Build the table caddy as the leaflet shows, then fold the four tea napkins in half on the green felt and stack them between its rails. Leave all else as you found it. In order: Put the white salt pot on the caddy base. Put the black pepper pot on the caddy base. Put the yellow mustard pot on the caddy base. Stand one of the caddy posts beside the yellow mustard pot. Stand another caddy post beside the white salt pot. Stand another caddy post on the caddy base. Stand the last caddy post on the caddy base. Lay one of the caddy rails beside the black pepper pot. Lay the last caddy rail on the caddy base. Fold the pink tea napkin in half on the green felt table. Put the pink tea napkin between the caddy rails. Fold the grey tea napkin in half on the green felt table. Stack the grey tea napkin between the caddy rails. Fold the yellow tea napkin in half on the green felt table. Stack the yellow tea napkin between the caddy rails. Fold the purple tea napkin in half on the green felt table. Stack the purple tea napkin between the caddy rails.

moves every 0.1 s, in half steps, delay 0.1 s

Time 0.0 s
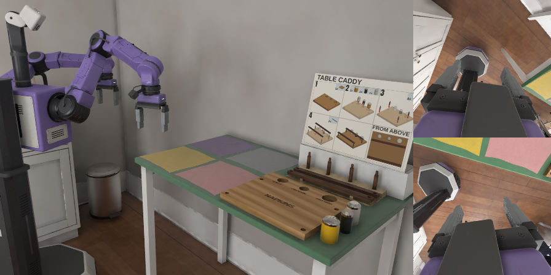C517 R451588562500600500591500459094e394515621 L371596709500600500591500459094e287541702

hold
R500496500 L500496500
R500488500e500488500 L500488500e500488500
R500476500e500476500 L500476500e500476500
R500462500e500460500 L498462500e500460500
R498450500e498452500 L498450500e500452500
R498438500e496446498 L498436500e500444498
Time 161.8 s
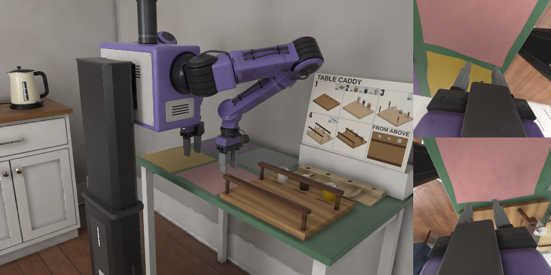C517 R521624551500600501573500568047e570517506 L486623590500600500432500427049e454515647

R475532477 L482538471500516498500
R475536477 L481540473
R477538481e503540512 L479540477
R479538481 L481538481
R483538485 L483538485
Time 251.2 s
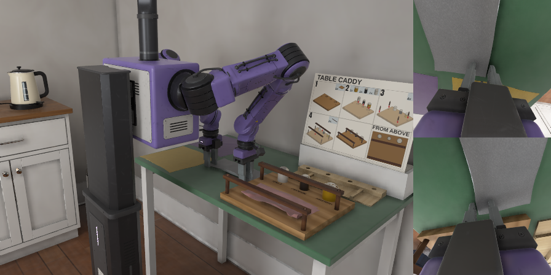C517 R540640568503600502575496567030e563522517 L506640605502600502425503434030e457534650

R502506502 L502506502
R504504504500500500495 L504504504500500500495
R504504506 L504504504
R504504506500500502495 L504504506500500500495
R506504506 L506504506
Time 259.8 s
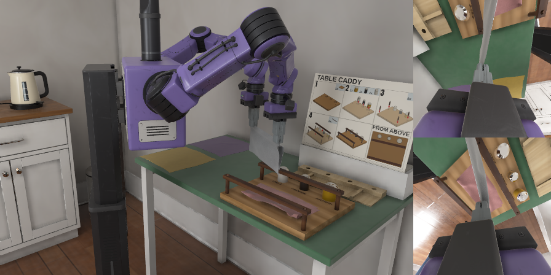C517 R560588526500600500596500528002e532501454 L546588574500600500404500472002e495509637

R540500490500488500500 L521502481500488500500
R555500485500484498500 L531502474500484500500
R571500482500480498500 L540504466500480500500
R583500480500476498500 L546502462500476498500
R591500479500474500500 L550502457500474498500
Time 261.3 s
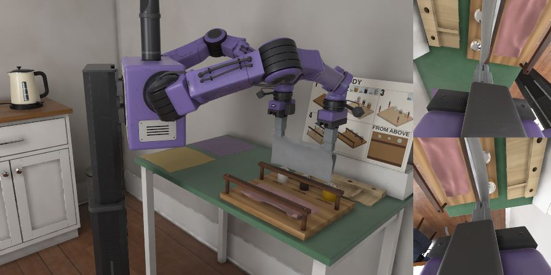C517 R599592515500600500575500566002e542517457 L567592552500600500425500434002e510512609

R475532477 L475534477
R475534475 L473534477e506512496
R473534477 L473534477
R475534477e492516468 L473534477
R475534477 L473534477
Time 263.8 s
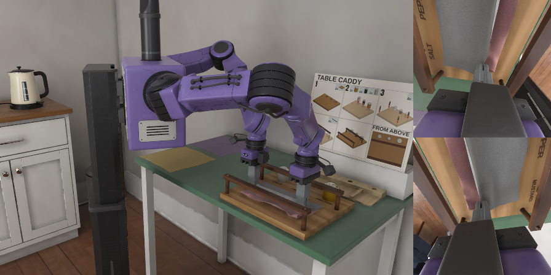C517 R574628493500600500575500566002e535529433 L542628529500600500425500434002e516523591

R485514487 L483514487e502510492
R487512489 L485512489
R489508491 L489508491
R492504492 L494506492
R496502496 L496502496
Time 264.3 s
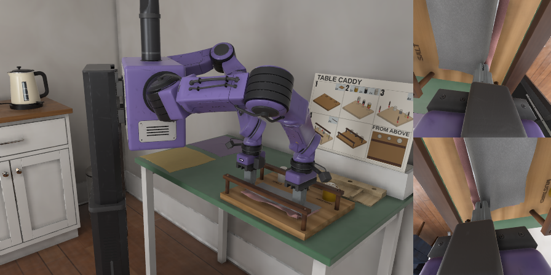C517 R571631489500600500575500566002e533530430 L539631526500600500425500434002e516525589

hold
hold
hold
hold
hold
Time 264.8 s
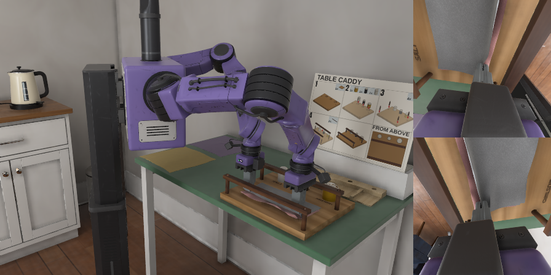C517 R571631489500600500575500566002e532530430 L538631526500600500425500434002e516525588

R496500496500500500515 L496500498500500500515
R494500494 L494500494
R492500492 L492500492
R492498494 L492500492
R494496494 L494496494
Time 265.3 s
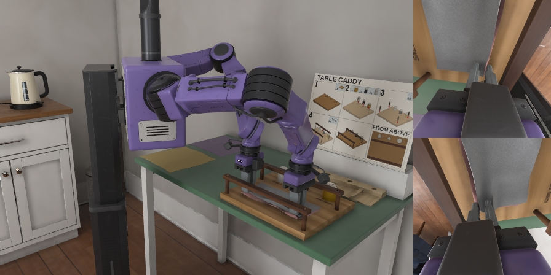C517 R570632488500600500575500566017e532530429 L537631525500600500425500434017e516525588

R498494498 L496494498
hold
hold
hold
R500496500 L500494500
R498490500 L500490500
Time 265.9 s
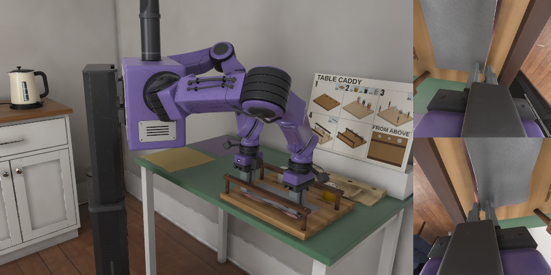C517 R569631488500600500575500566017e531530428 L536631524500600500425500434017e516524587

R498482500500498500500 L500482500
R498476500 L500476500
R500468502e489496489 L500468502
R502460504500500500503 L502460504500500500503
R502454506500500500500 L504454506
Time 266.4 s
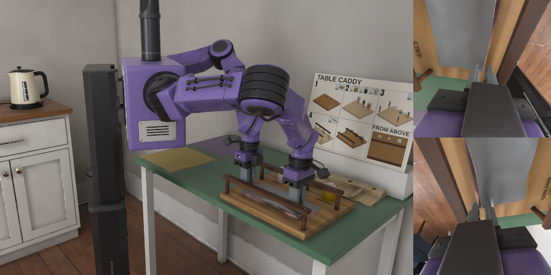C517 R569627488500600500575500567017e530529427 L537627524500600500425500434017e515521588

R505450510500500500503 L507450510500500500506e493476524
R507446514 L507446514
R509442518500500500503 L509444518498500500503
R511440521 L511442519
R511438521500500500503 L511440519500500500503
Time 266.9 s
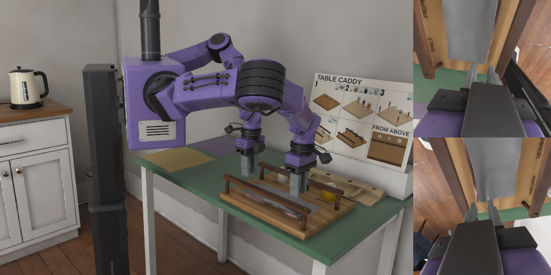C517 R570616490500600500575500566026e528525426 L538616527500600500425500434026e514515593

R511444519 L511444519
R509452518 L509452518e489482523
R509464514 L507464514
R507474510 L507474510
R504484506 L504484506
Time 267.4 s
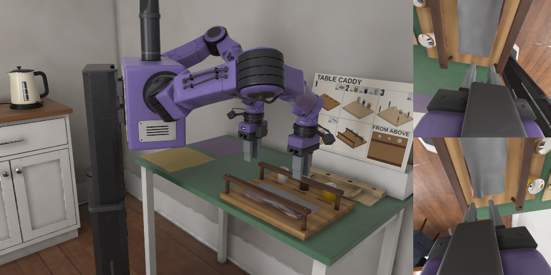C517 R572604494500600500575500566029e528520429 L540604531500600500425500434029e511510599

hold
hold
hold
B500500501
B500500507
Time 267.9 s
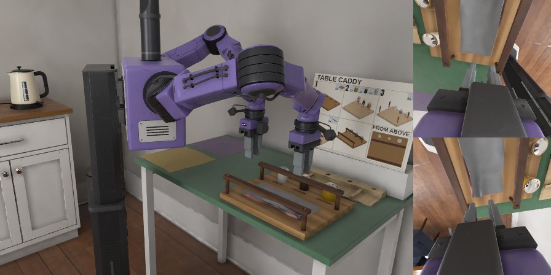C517 R573602494500600500575500566029e528519429 L541602531500600500425500434029e510509600

B500500519
B500500533
R500500504 B500500547
L500500504 B500500558
L498500504 B500500567
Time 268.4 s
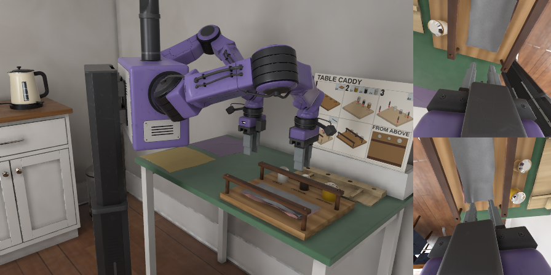C517 R576603508500600500567500574029e536519437 L540602541500600500432500426029e504509605

R500500504500498500500 L498500504500498500500 B500500573
B500500577
B500500579
B500500578
R498498500 B500500573
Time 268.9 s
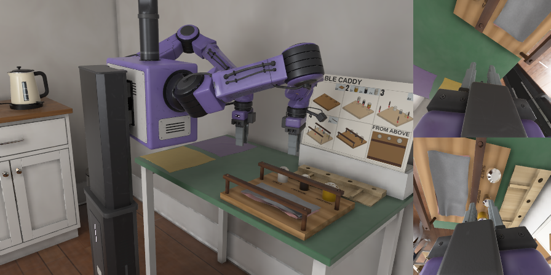C517 R577603545500600500544500590029e558519464 L533603567500600500455500411029e483509618

B500500566
B500500557
R500500496 B500500547
B500500534
L502500498 B500500520
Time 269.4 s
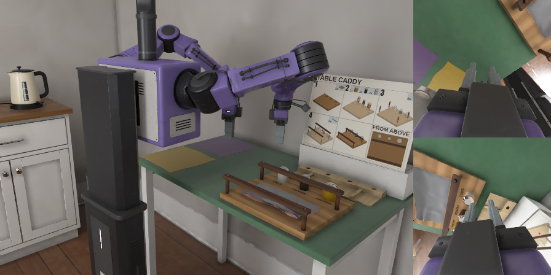C517 R571602572500600500524500597029e570519492 L523603585500600500475500403029e462509624

R502500498
R502500496500502500500 L502500496500502500500
hold
hold
hold
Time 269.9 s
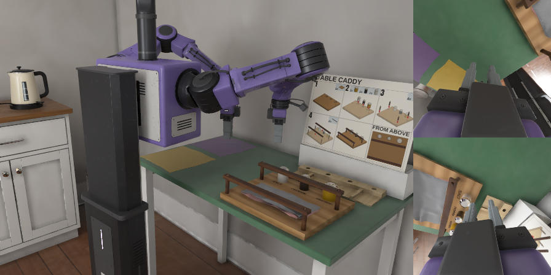C517 R570603575500600500523500597029e571519496 L523603586500600500477500403029e458509625

R488504505500502500504 L489504511500502500504
R474508509500506500509 L477508519500506500509
R457514516500510500500 L462514534500510500500
R441518523500514500506 L446518547500514500506
R423524530500518500500 L429526562500518500500e445504555
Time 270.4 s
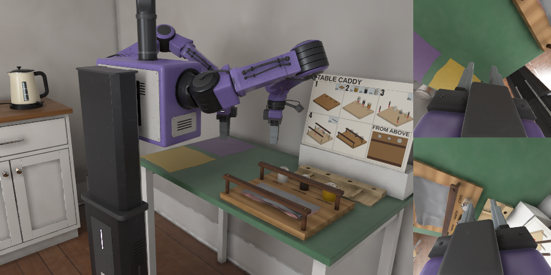C517 R566604576500600500527500596044e571518498 L518604590500600500473500404044e456508627

R408530535500522500500 L418530570500522502500e431510564
R400532539500524500500 L410534577500524502500e421514566
R394534542500524500500 L410534579500524502500e415516563
R392534542500526502500 L408534581500524500500e409518559
R390534542500526502503e473492600 L410534581500524500503e407520553
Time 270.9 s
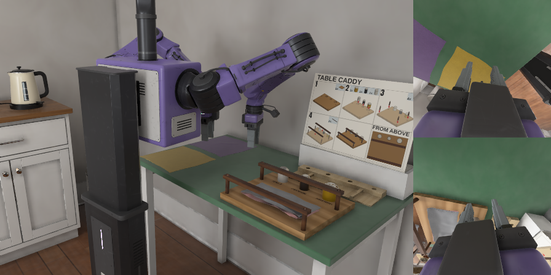C517 R545611584501600500543500590044e569514513 L500611606500600500457500410044e441510640

R388534542500526502500e465496602 L410534581500526500500e404524547
R388534544502524500500e457500604 L412536579500526502500e402528539
R386534544502524500500e447502605 L412536579502526502500e400530533
R386534546502524500500e441506603 L412536579502524502503e397532525
R386534546500526502500 L414534579502524500503e395534518
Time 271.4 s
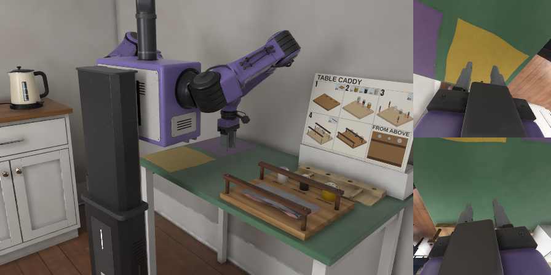C517 R521619593501600499559500581047e560513536 L481619623500600499440500420047e419516651

R388534544500526502500 L416534577500524500500e396536509
R392534544502524502500 L420534572500524500500e400538503
R398534541502524500500 L425536566500524502500e408538499
R410536539502520500500 L433538560502520502500
R424540534502516500500 L443540551502516502500
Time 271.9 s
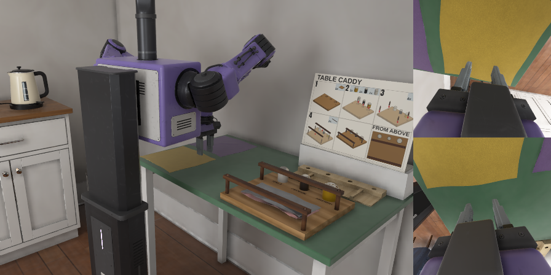C517 R497626602500600499573500568047e545516556 L463626639500600499427500432047e396524653

R441542529502510502500 L454542540
R455544522 L464544530
R471540518 L475542521
R481536513 L483536515
R488528509 L488528509
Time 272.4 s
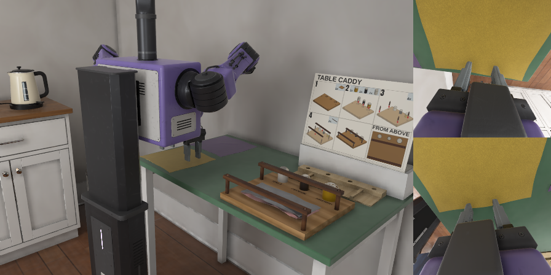C517 R486635608500600500577500564047e533523566 L454636646500600500423500436047e387530652

R492522506 L490520505
L494512502
R498506500500500500500
hold
hold
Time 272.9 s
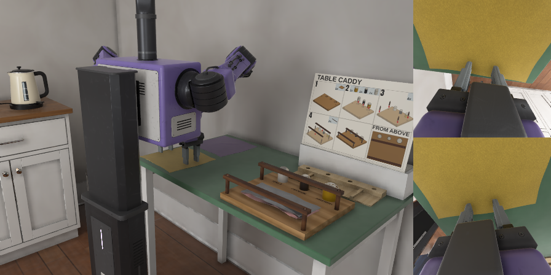C517 R484639609500600500577500564047e531527568 L453639647500600500423500436047e387532652

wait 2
R500502500 L502502500
R500504500 L502504500
R500506500 L500506500
R500506500 L500506500
R500506500 L500506500
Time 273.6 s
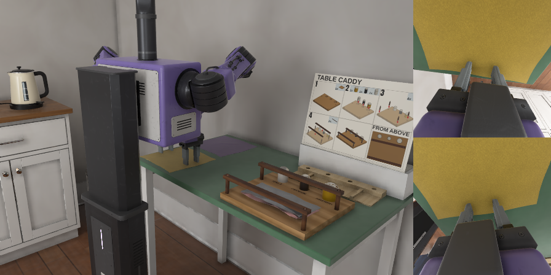C517 R484640609500600500577500564047e531527569 L453640647500600500423500436047e388532652

R500504500500500500495 L500506500500502500495
hold
hold
R500502500 L500502500500500500497
R500504500
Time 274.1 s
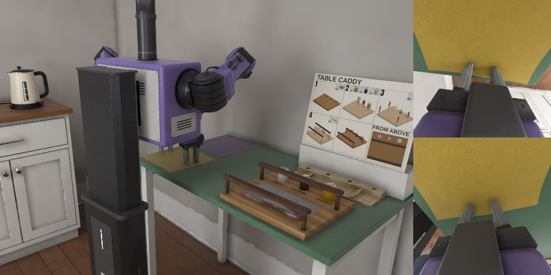C517 R484641609500600500577500564042e530528569 L453641647500600500423500436039e389532653

R500506500 L500504500
R500506500500500500495 L500504498500500500495
hold
R500504500500500500495
L500506500
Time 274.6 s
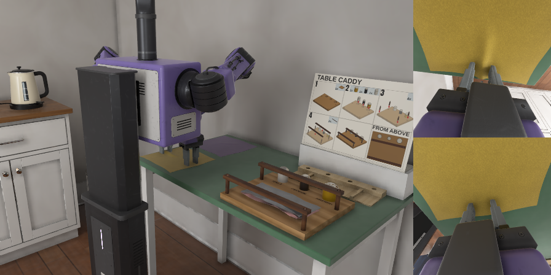C517 R484641609500600500577500564035e530528569 L453641647500600500423500436034e389532653

R502504500500500500497
hold
L500504500
R502506500
R502506500500500500495 L500504500498500500495
L500506500
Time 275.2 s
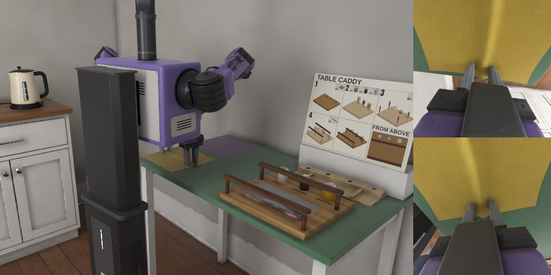C517 R484641609500600500577500564032e530528569 L453641647500600500423500437034e389532653

R500504500
L498506498500498500497
hold
R502506500
R502506500500500500495 L500504500498500500495
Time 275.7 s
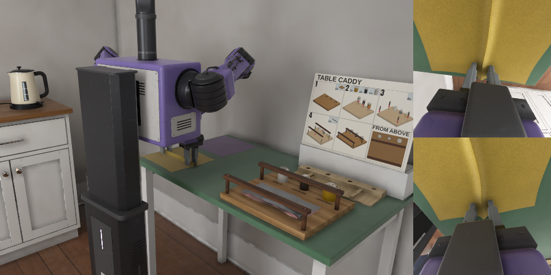C517 R484641609500600500577500564028e530528569 L453641647500600500423500436026e389532653

R502504500
L500506500
hold
R502506500500500500495 L500506500500500500495
L500504500
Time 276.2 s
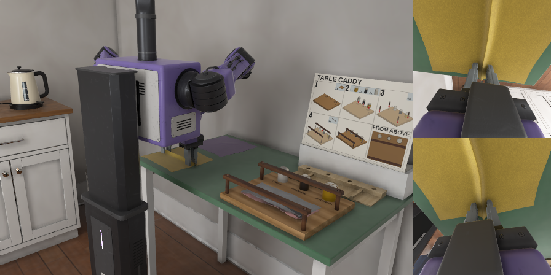C517 R484641609500600500577500564023e530528569 L453641647500600500423500436022e389532653

R500506500500500500497
hold
R502504500 L500506500
hold
R502506500500500500495 L500506500498500500495
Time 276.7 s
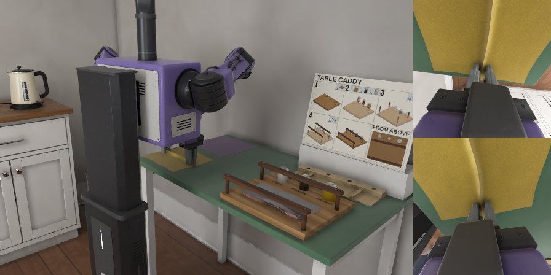C517 R484641609500600500577500564016e530528569 L453641647500600500423500436017e389532653

hold
L500504500500500500497
R502504500
L500506500
hold
